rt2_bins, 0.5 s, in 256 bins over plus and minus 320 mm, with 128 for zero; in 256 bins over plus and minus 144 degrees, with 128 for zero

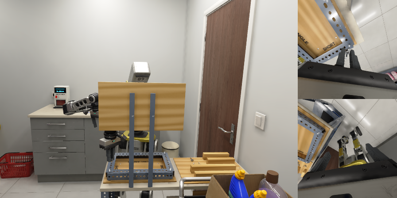R 280 -182 194, -11 16 -98, -39 -92 -11, 110. L 570 12 121, 0 0 -100, 89 -45 0, 15. Base. Camera 1503 411 631, -96 -20 -17, -21 98 3

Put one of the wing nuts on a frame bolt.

0 128 128 128 128 128 128 0 130 126 124 128 128 128 255 128 128 128
